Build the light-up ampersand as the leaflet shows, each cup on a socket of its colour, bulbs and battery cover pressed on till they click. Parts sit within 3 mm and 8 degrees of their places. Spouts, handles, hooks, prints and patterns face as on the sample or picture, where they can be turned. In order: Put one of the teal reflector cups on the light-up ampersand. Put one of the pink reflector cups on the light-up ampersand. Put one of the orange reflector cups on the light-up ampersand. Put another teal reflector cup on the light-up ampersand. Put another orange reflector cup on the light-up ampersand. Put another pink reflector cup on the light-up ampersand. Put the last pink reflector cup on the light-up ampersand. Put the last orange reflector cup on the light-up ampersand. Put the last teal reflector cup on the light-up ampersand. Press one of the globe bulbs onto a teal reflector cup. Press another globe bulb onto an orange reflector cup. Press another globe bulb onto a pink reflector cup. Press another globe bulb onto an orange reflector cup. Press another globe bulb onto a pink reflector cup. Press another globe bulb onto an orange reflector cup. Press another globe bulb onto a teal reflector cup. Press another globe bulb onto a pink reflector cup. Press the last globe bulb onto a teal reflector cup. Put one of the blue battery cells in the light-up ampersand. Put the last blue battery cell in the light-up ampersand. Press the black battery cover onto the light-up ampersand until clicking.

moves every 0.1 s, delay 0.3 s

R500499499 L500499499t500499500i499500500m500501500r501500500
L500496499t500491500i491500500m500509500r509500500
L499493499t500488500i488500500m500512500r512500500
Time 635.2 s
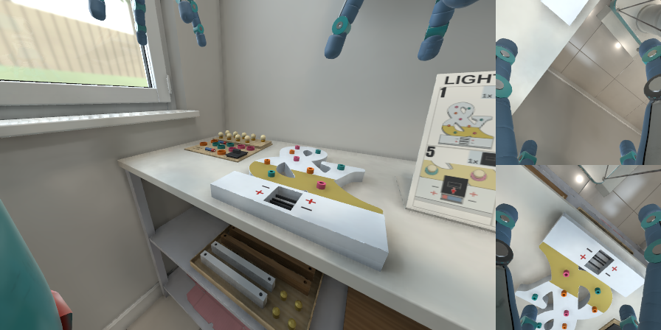C522 R533489286500600500423500564126t500427623i572500623m500572623r428500623e586445238 L465475326500600499577500436126t500573623i573500623m500427623r427500623e394436316 E540522

L499492500t500489500i489500500m500511500r511500500
Lt500491500i489500500m500511500r511500500
Lt500494500i489500500m500511500r511500500
Lt500495500i489500500m500511500r511500500
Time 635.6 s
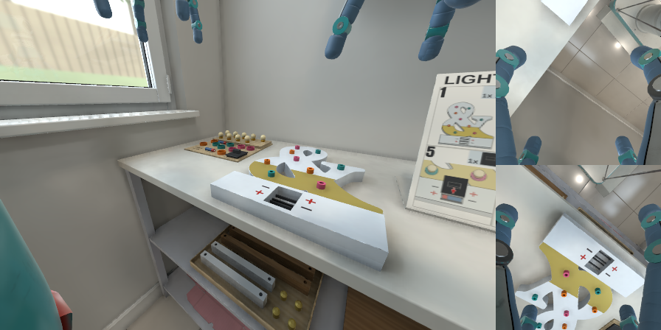C522 R533489286500600500423500564126t500427623i572500623m500572623r428500623e587445238 L465474326500600499577499436113t500563623i563500624m500437624r437500624e395435316 E540522

Lt500495500i489500500m500511500r511500500
Lt500494500i489500500m500511500r511500500
Lt500493500i489500500m500511500r511500500
L499498499t500492500i488500500m500512500r512500500
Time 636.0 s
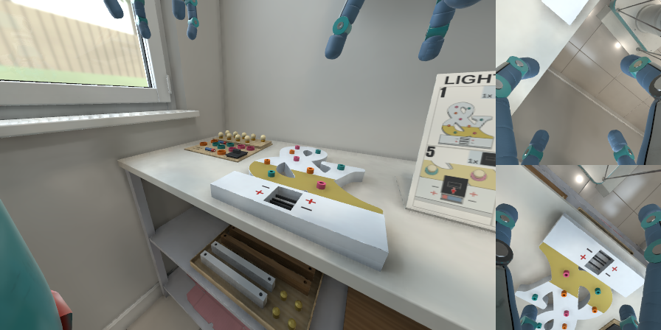C522 R533489286500600500423500564126t500427623i572500623m500572623r428500623e587445238 L465473326500600499577499436093t500555624i551500623m500449623r449500623e395435316 E540522

Lt500491500i488500500m500512500r512500500
Lt500491500i495500500m500505500r505500500
Lt500489500i495500500m500505500r505500500
Lt500497499i497500499m500503499r503500499
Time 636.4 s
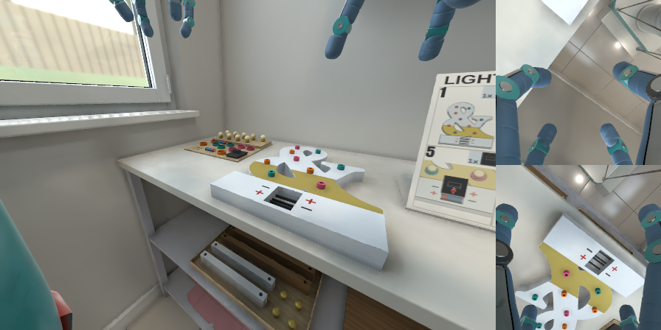C522 R533489286500600500423500564126t500427623i572500623m500572623r428500623e587445238 L465473326500600499577500436072t500547624i539500624m500461624r461500624e395435316 E540522

Lt500488497i479500494m500521494r521500494
R499496500 L499496499t500495500i499500500m500501500r501500500
R499490499e500502503 L499490499t500488497i486500495m500514495r514500495e501499505
R499482499e500500505 L499482499t500500501i508500502m500492502r492500502e501495508
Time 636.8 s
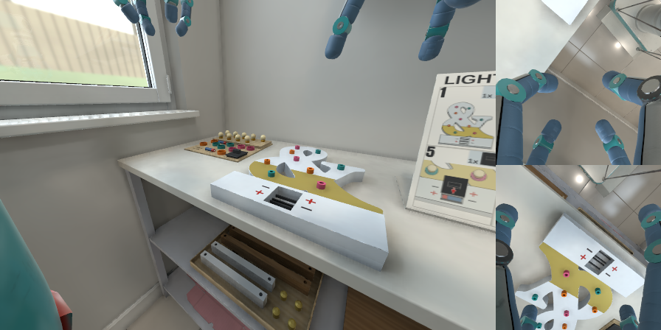C522 R533489286500600500423500564126t500427623i572500623m500572623r428500623e587445238 L465473326500600499577500436056t500537623i532500623m500468623r468500623e395435316 E540522

R499476500e499494504 L499477499e501489507
R500474500e498489503 L499474499501500500500e502485505
R499475499e498487502 L499474499i505500501m500495501r495500501e502484504
R499478499e499487502 L500477500e502484504
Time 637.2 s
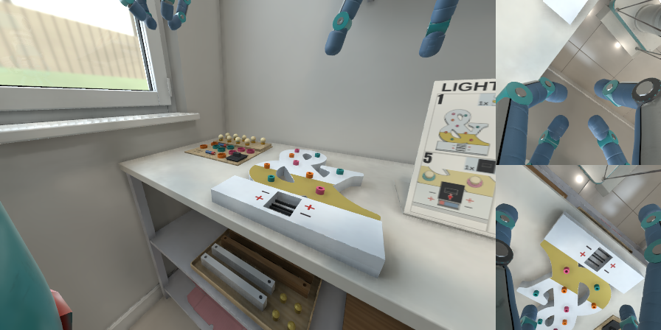C522 R533488286500600500423500564126t500427623i572500623m500572623r428500623e586449239 L465472326500600499577499436040t500529622i524500621m500476621r476500621e395439317 E540522

R500478499e499486501 L500477500e502483503
R500480500e499486501 L500479500e501484503
R499480499e499486501 L499479499e501484503
R499478499e499485502 L499478499e501484503
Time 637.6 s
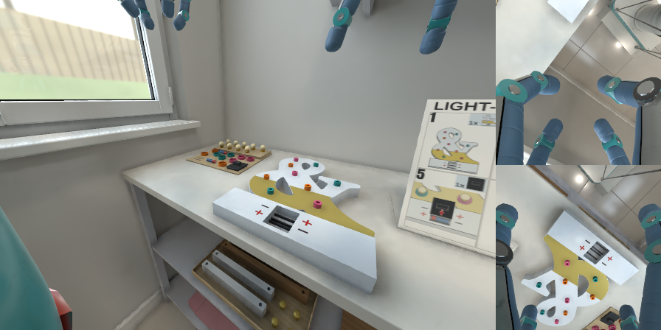C522 R533487286500600500423500564126t500427623i572500623m500572623r428500623e586453240 L465471326500600500577500436049t500532623i531500623m500469623r469500623e396441319 E540522

R500478499e499486502 L500478499e502484504
R500480500e499487502 L500479500e502485505
R500483500e499489502 L500483500e501486504
R499490500e499496502 L499490500e501494504
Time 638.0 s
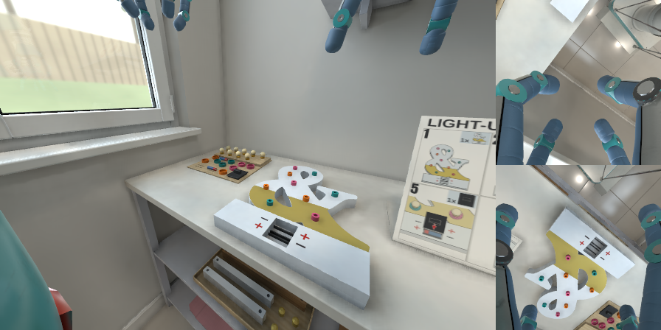C522 R533487286500600500423500564126t500427623i572500623m500572623r428500623e585456240 L465471326500600499577499436049t500532623i531500623m500469623r469500623e397443321 E540522

Re499502502 Le502502504
hold
R500498499
hold
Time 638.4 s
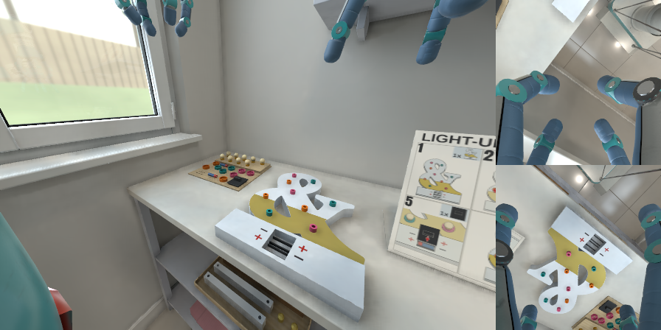C522 R533489286499600500423500564126t500427623i572500623m500572623r428500623e585459241 L466474326501600499577499436049t500532623i531500623m500469623r469500623e397446323 E540522

hold
B500500499
B500500495
B499500488
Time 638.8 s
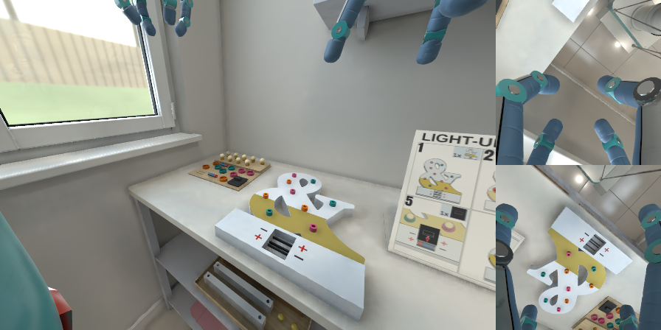C522 R533489286499600500423500564126t500427623i572500623m500572623r428500623e585460241 L465473326500600499577499436049t500532623i531500623m500469623r469500623e397446323 E540522

B498500480
B498499474
R499498498 L500498498 B498498469
L501499500 B498498464
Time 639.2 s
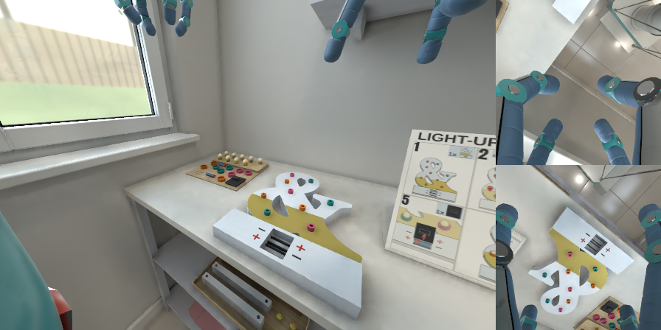C522 R533489286499600500423500564126t500427623i572500623m500572623r428500623e585459242 L465473326500600499577499436049t500532623i531500623m500469623r469500623e396446322 E540522

B497497458
R501499500 B497496452
B497495447
L501499499 B496493442
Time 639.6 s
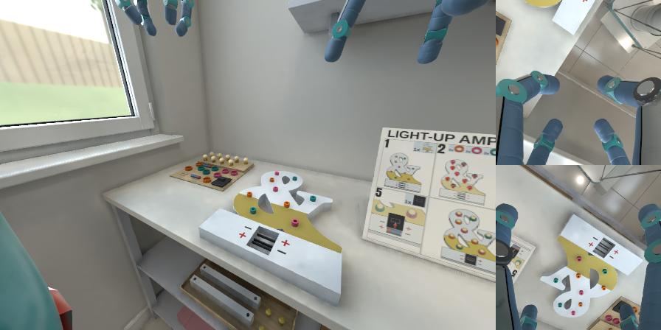C522 R533489286500600500423500564126t500427623i572500623m500572623r428500623e585459243 L466473326501600499577499436049t500532623i531500623m500469623r469500623e396446322 E540522

R501499500 B495492437
B496490429
B496489424
B496487420
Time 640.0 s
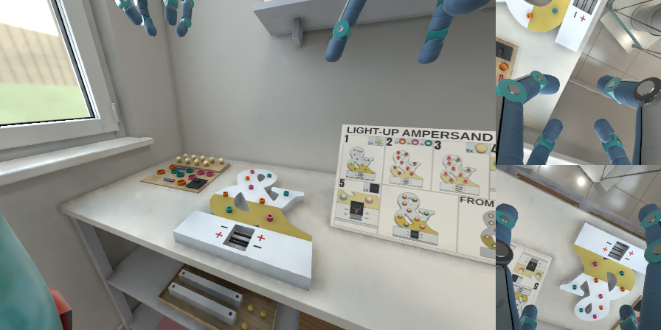C522 R533489286499600500423500564126t500427623i572500623m500572623r428500623e585459243 L466474326500600499577499436049t500532623i531500623m500469623r469500623e396446322 E540522

R500499500 L500499500 B497486414
B498484411
B498482411
B497480409
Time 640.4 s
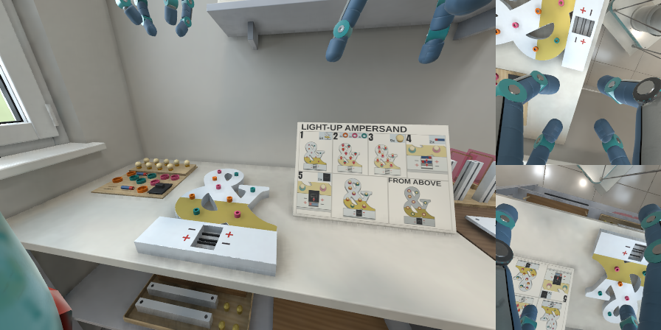C522 R533489286500600500423500564126t500427623i572500623m500572623r428500623e585460244 L466473326501600499577499436049t500532623i531500623m500469623r469500623e395446321 E540522

R499499499 B496478411
B496475411
B496473407
R502499500 L502499500 B496471406
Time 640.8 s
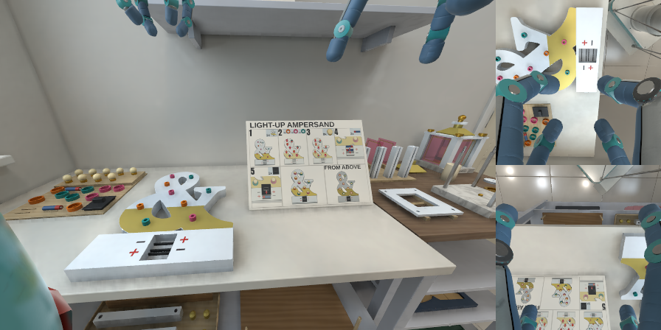C522 R533489286499600500423500564126t500427623i572500623m500572623r428500623e585460244 L466474326500600499577499436049t500532623i531500623m500469623r469500623e395446321 E540522

B495469408
B495466412
B495463415
B495461419
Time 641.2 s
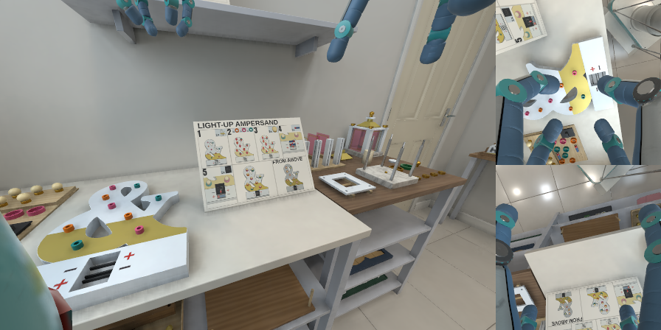C522 R534489286499600500423500564126t500427623i572500623m500572623r428500623e585460244 L466474326500600499577499436049t500532623i531500623m500469623r469500623e394446320 E540522

B494458422
B494456426
B494453430
B494450433
